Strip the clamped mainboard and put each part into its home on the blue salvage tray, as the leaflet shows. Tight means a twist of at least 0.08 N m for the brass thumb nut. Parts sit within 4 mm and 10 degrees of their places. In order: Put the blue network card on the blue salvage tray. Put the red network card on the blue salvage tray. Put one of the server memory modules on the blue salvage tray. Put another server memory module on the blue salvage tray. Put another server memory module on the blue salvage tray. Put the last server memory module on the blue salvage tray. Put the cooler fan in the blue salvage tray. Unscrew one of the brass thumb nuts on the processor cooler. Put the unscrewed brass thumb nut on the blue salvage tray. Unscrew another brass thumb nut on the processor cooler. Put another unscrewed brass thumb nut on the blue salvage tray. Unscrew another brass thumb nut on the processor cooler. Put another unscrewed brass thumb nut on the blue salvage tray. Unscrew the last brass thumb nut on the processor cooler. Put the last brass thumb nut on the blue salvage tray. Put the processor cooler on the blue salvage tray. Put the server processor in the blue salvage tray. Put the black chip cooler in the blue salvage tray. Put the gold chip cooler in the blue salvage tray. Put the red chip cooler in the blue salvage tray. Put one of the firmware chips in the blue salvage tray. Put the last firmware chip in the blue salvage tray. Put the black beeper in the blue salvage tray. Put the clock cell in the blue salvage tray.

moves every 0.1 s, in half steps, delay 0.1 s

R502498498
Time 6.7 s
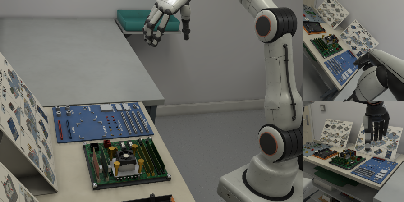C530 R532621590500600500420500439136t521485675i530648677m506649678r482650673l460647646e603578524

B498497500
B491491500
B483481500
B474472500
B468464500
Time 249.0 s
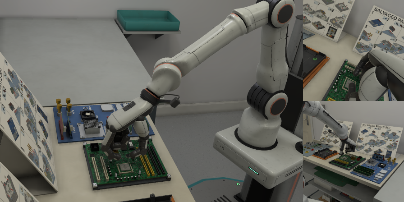C530 R500683480507597479405500470012t524543655i524591657m509562605r486557594l470555584e608573549

R502520502
hold
hold
hold
hold
R502512502
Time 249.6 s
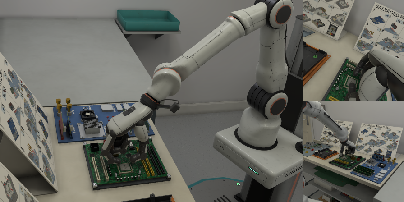C530 R500686480507597479405500470012t524543655i524591657m509562605r486557594l470555584e606573548

R502524502
R502524502
R502516502
R502508502
hold
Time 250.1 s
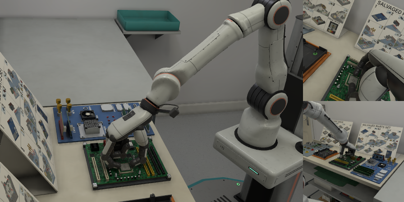C530 R500691480507597479405501470012t524543655i524591657m509562605r486557594l470555584e604574547

hold
Rt500504500i501495500
hold
Ri501495500
Rt500500499i500498499
Rt500502498i500496498m500500497r500500497l500501498
Rt500504498i500496497m500499495r500500496l501501496
Ri501495498r500500496
Rm500500495r500500496l501501496
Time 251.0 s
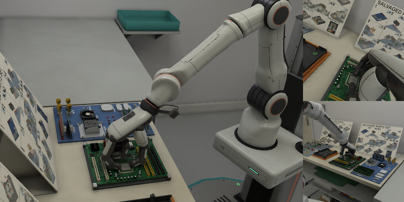C530 R500691480507597479405500470010t524544654i525588657m509562603r486557591l470556582e604574547

Rm500500495r500500496l501501497
Rr500501496l501501497
Rm500500496r500501496l500501497
R502498502m500500496r500501496l500500497
R502496502m500500496r500501496l500501497
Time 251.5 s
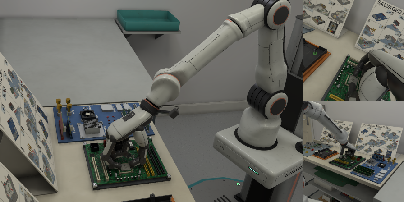C530 R500691480507597478405500470010t524544654i525589657m509561596r486558585l470558577e604574547

R500494502m500501496r500501496l500501497
R500486502
R500476502m500502498r499502498l500501498
R499460513
R493442534498500498500
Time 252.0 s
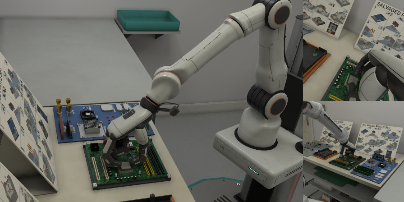C530 R500688480507597478405500470011t524544655i525588657m509563590r486559580l469559573e605573548

R483444565
R474470599
R468494621498500498500
R466500630
R466500630
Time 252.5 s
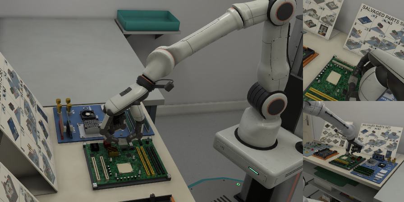C530 R495679500508597476405500470011t524544655i525588657m509563590r486560580l469560572e610572554

R468500627500500500500
R467500627500500498500
R467500627500500498500
R467500627
R469500627500500500500
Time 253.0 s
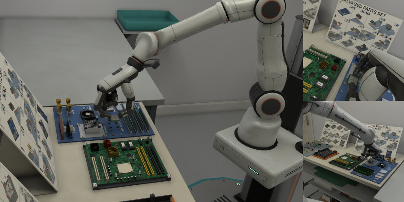C530 R486679535509596474405500470011t524544655i525588657m509563590r486560580l469560572e604573560

R469504625
R468508619500500498500
R473526598500500498500
R485550563
R496550528
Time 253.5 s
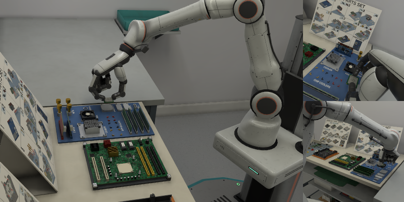C530 R478681567509596472405500469011t524544655i525588657m509563590r486560580l469560572e591578570

R500526508
hold
hold
hold
hold
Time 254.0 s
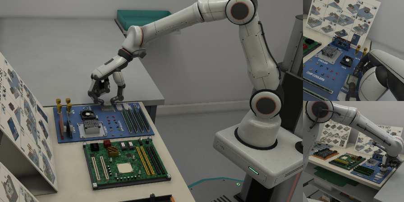C530 R477688571509596472405501470011t524544655i525588657m509563590r486560580l469560572e588580572

hold
R502498498
hold
R502498498
hold
hold
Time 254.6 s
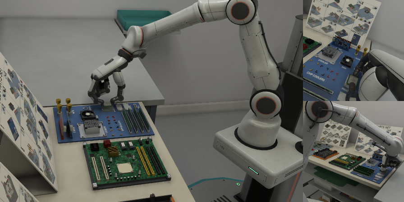C530 R477688570509596473405501470011t524544655i525588657m509563590r486560580l469560572e588580572

R500506500498500498500
R500514500497502496500
R500516500
R502510500
hold
R502500500500500500500
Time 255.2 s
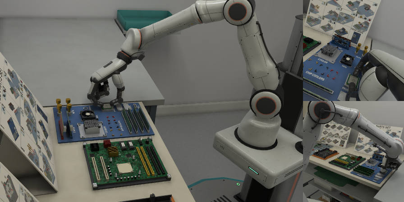C530 R477691570511595471405502470011t524544655i525588657m509563590r486560580l469560572e586581573

hold
Rt501505498m500501499r500501499
Rt501504499i500496499
Rt500501500i500499500m500499500r500500499
Rt500499500i500501500m500499501r500499500
Rt500498500i500502500
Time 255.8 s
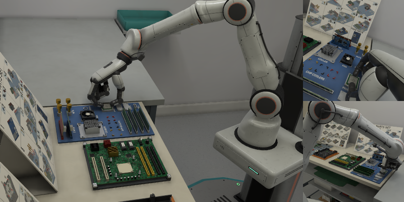C530 R477691570511595471405502470011t524544655i525588657m509564589r486561579l469560572e586581573

Rt500497500i500503500
Ri500504500m500499506r500498503l501498505
Rm500499508r500498509l500498504
Rm500500509r500498507l501497508
Rm500500509l500499505
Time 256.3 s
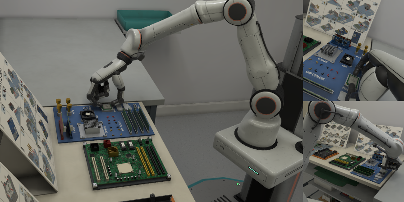C530 R477691570511595471405502470015t524541655i525593657m509562595r486558583l469558575e586581573

Ri499500499m500500507r500500503l500500504
Rr500500503l500500502
Rm500500502r500500503l501500502
Rr500500503l501500502
R502496500i500499500r500500503l501500502
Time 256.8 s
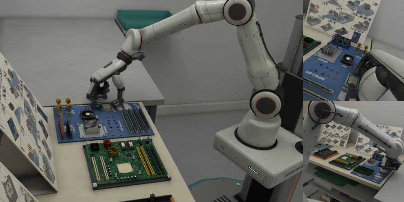C530 R477691570511595471405502470016t524540655i524593656m509562605r486557590l469556582e586581573

R502482500r500500503
R502468500l500499501
R502460500l500499501
R502464500
R502476500
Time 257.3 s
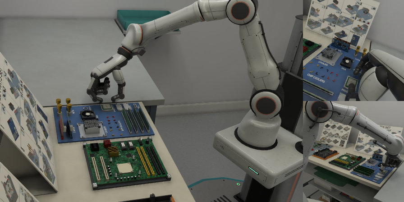C530 R477685570511595471404502470016t524540655i524593656m509562605r486557594l470556584e588580572

hold
hold
hold
hold
R502480500
R502466500
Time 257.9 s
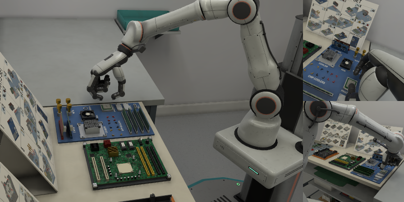C530 R477683570511595471405502470016t524540655i524593656m509562605r486557594l470555584e589580572

R502472500
R502490498
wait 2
Ri500500501
Rt500496505i499506508m499500506
Rt500482517i500523519m498507532
